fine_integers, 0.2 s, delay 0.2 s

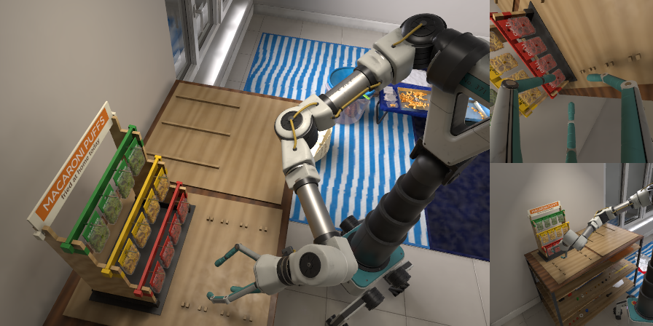R 708 -63 176, 50 -48 -73, 34 88 -34, 75, tips 0 -44 199, 38 22 199, -38 22 200. Base. Camera 844 189 1020, -37 -50 -79, -83 55 4
70803,-6329,17583,3012,24516,-5886,7454,0,-4375,19922,3759,2197,19927,-3784,2189,19951,0,0,0

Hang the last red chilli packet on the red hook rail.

done
